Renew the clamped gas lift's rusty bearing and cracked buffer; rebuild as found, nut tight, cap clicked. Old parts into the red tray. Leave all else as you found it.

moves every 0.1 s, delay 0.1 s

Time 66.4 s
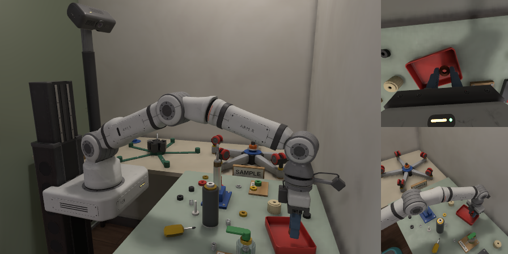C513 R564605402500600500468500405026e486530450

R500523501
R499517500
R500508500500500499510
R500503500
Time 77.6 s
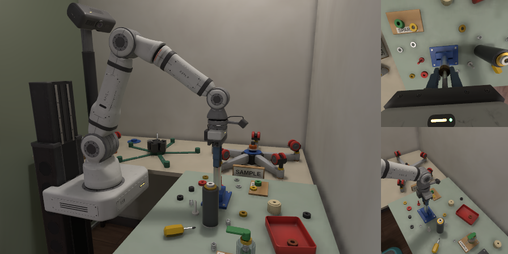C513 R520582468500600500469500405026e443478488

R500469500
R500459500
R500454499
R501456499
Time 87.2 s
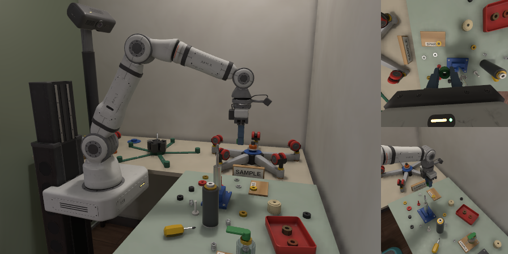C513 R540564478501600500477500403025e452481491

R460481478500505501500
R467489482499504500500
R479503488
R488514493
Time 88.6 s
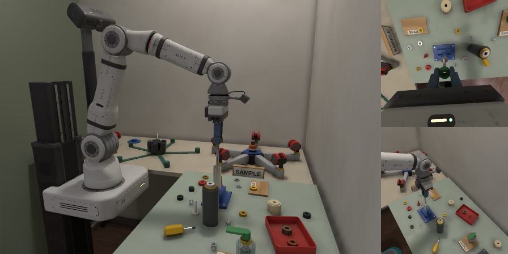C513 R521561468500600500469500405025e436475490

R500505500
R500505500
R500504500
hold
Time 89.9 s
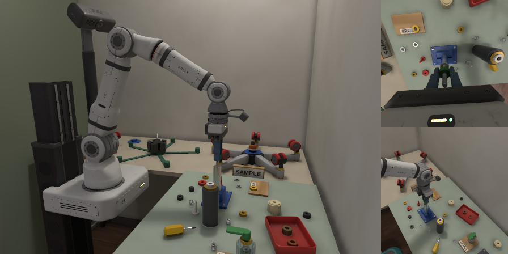C513 R521578468500600500468500405025e442477489

R499509501500500500515
hold
hold
hold
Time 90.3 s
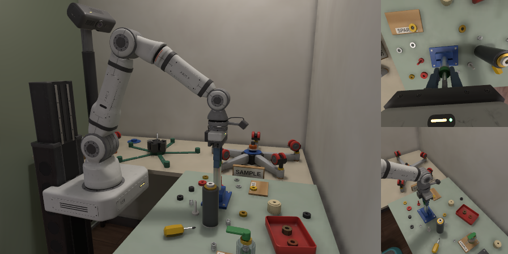C513 R521583468500600500468500405030e444478488

hold
hold
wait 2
R500492500
R501482500
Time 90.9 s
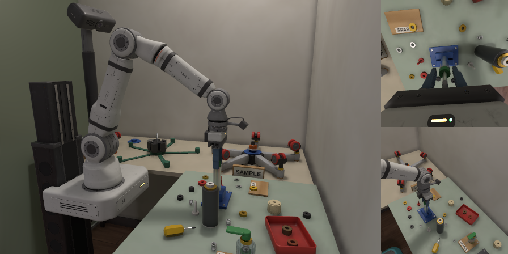C513 R521583468500600500468500405040e444478488

R501467499
R500456500
R500451500
R501455501500500500496
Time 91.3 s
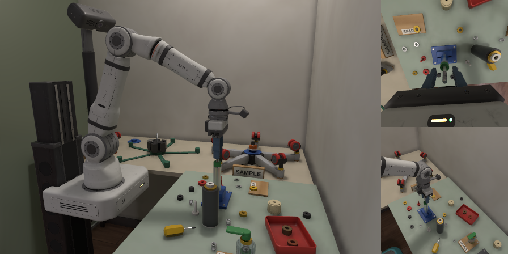C513 R521571468500600500469500405040e439476489

R505469507
R509484515
R516502526
R522514534
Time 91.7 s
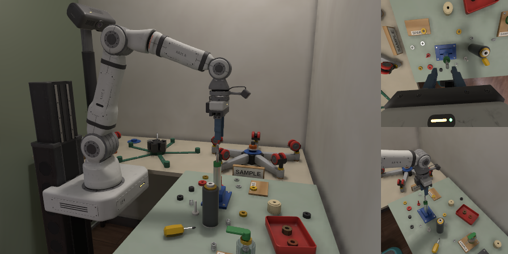C513 R522557471500600500469500405036e436475491

R526522541
R527525544
R526528544
R526532542
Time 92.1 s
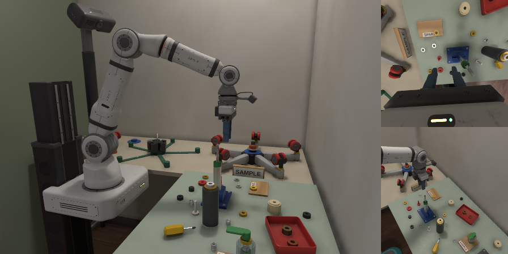C513 R532565486500600500468500405036e445478494

R523538537
R520543532
R515548526
R511552520
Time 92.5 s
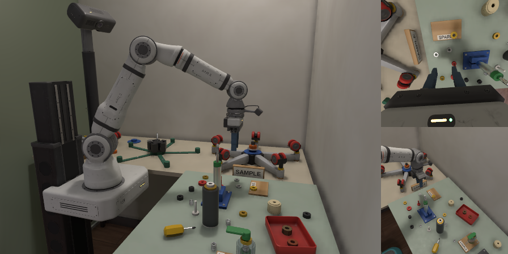C513 R542580502500600500468500405036e458484499

R507554513
R504552507
R501543503
R500531501
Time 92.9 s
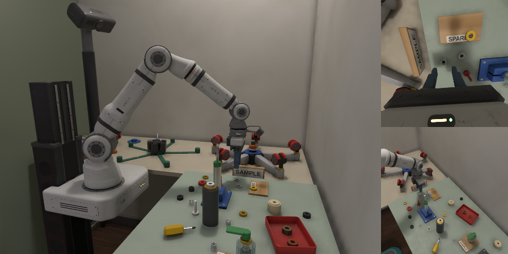C513 R546601508500600500468500405036e470492502

R500517500
R500507500
R499502500
hold
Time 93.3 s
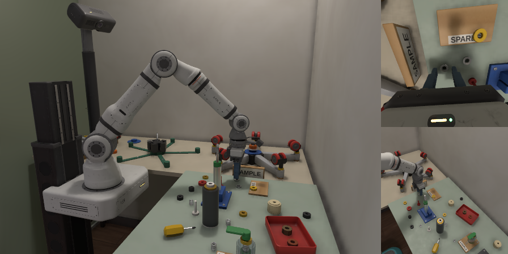C513 R546610508500600500468500405036e474495502

R500500500
hold
R500501500
R500506500
R500510500
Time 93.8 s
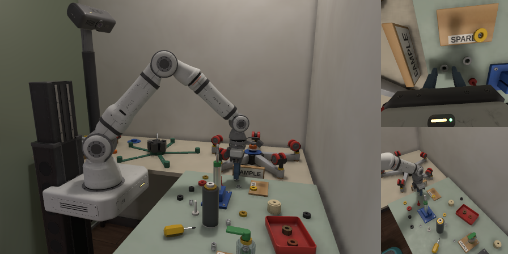C513 R546611508500600500468500405036e474495502

R500509500
R500505500
hold
hold
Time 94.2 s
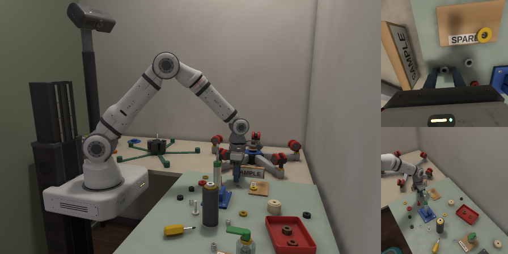C513 R546614508500600500468500405036e475497503

R499500500500500500464
hold
hold
hold
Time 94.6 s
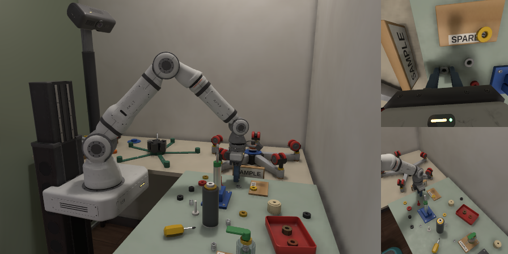C513 R546614508500600500468500405023e475497503

hold
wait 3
R500492500
R500482500
R500467499
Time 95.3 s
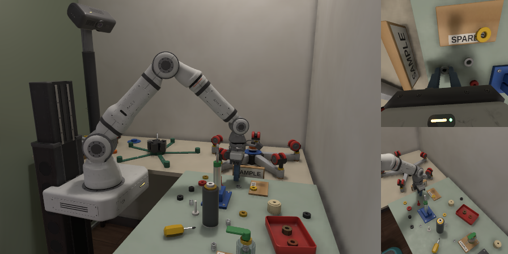C513 R546612508500600500468500405022e475497503

R499456497
R496447493
R493444489
R489446482
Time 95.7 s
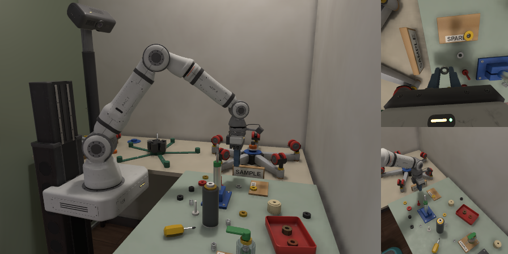C513 R545594506500600500468500405022e467490501

R486449477
R482453471
R479458466
R476464462
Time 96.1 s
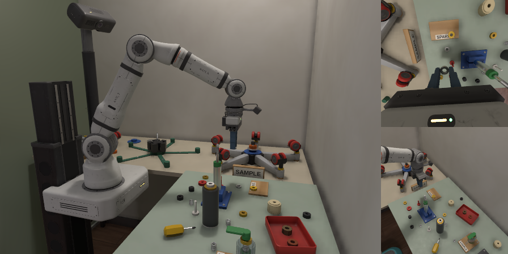C513 R538574496500600500469500405022e454482497

R474469459
R473471457
R474473457
R477479463
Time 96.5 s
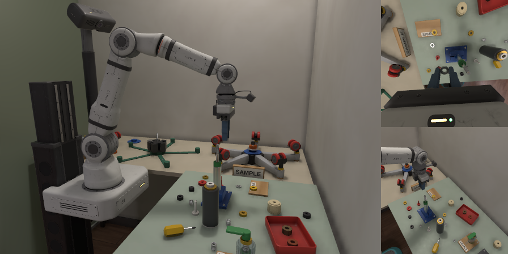C513 R528561479500600500469500405022e442477493

R481488470
R488501480
R493511489
R497513496
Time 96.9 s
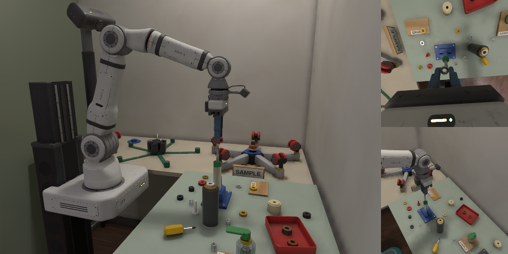C513 R521558468500600500469500405022e435475491

R499508499
hold
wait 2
R500501500
R500503500
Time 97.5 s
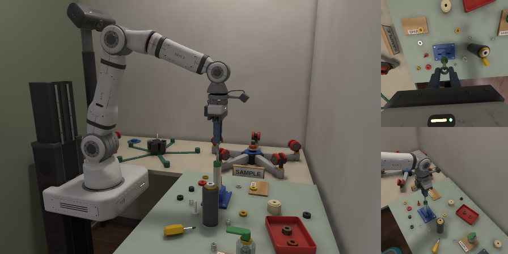C513 R520561468500600500469500405022e435475490

R500504500
R500505500
R500505500
R500505500
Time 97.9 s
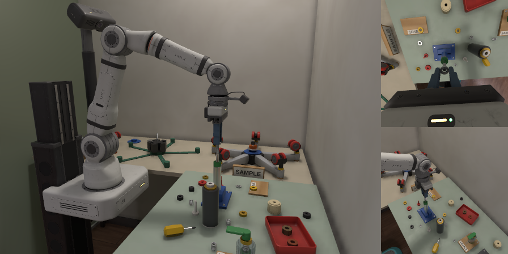C513 R520562468500600500469500405022e436475490

R500503500
hold
hold
R500506500
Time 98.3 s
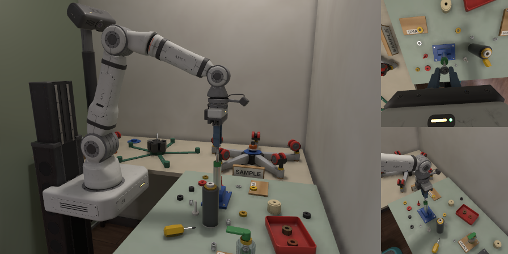C513 R520564468500600500469500405022e436475490

R500514500
R500524500
R499529500
R499527500
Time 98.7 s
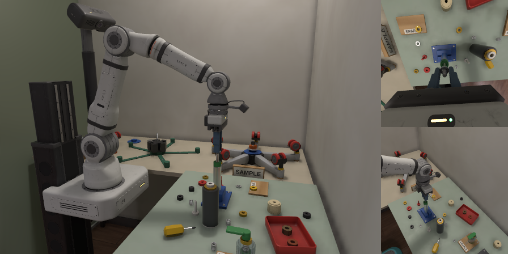C513 R520571468500600500469500405022e438476490

R500521500
R500512500
R500506500500500500514
hold
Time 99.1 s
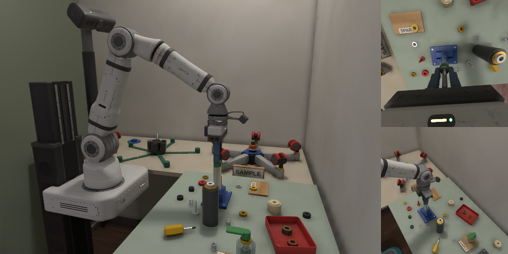C513 R520578468500600500468500405022e441477489

hold
hold
hold
hold
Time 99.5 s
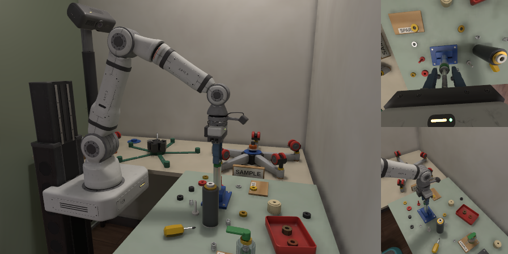C513 R520578468500600500468500405036e442477489

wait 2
R500492500500500500504
R500482500
R500467500
R500458500
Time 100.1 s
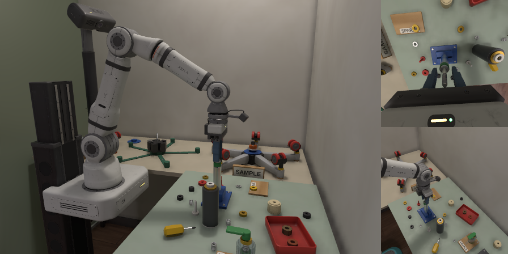C513 R520575468500600500468500405039e440477489

R501458501
R504466502
R511482504
R519499507
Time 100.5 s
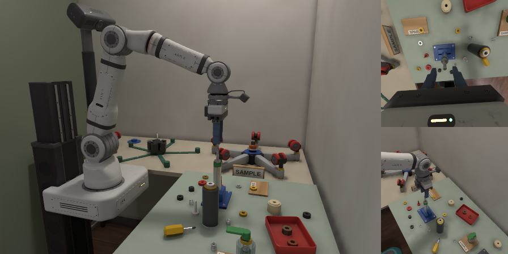C513 R521559468500600500469500405040e435475490

R528517511
R535528515
R540534517
R541536517
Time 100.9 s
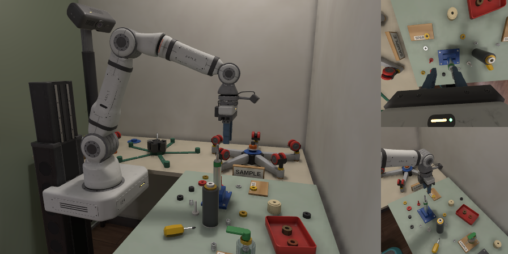C513 R531563472500600500469500405040e445478490

R541538516
R539540516
R535543514
R529547512
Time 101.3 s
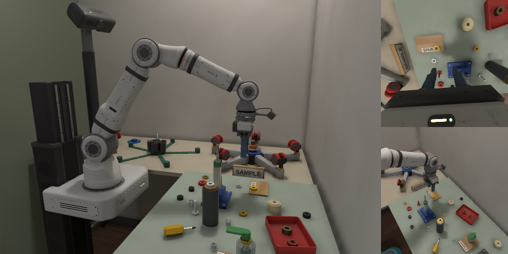C513 R548579479499600500468500405040e463488490

R520550509
R512550506
R505542503
R501531500
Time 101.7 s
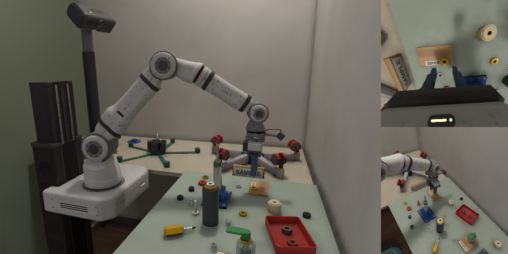C513 R558599483499600500468500405040e476498491

R500517500
R500507500
R500502500
hold
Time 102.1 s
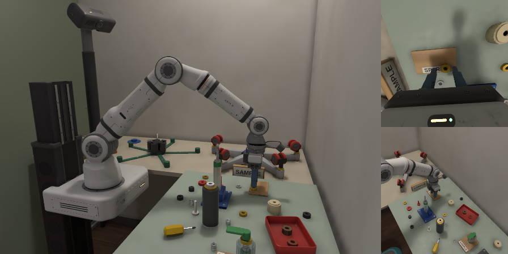C513 R558608483500600500468500405040e480501491

hold
hold
R499503499
R498507498
R498510499
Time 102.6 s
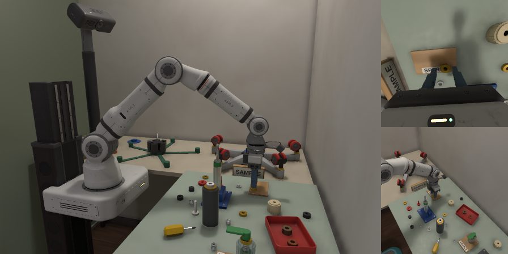C513 R558608483500600500468500405040e480501490

R499509500
R499507500
hold
hold
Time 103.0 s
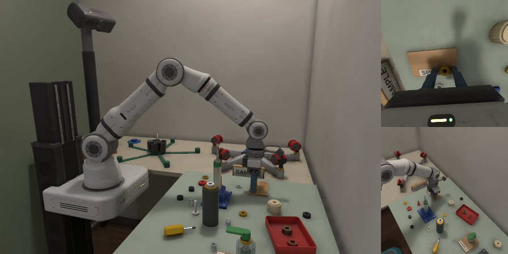C513 R558612483500600500468500405040e481503490

hold
R500500500500500500460
hold
hold
hold
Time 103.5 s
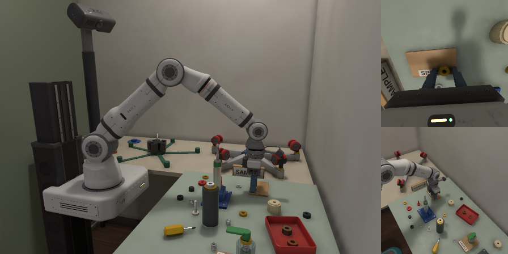C513 R557612482500600500468500405034e481503490

hold
hold
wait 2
R500492500
R500483500
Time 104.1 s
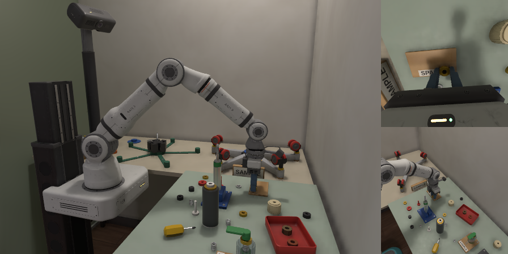C513 R557612482500600500468500405026e481503490

R499470500
R498460499
R495451498
R491448496
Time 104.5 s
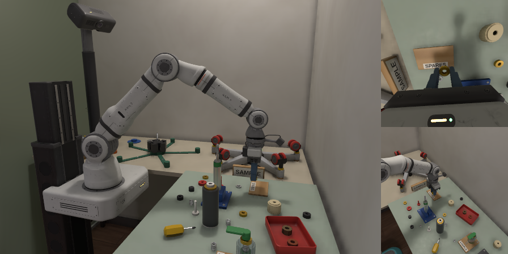C513 R557599482500600500468500405026e477498490

R485448494
R480450492
R474453490
R469457488500500500500
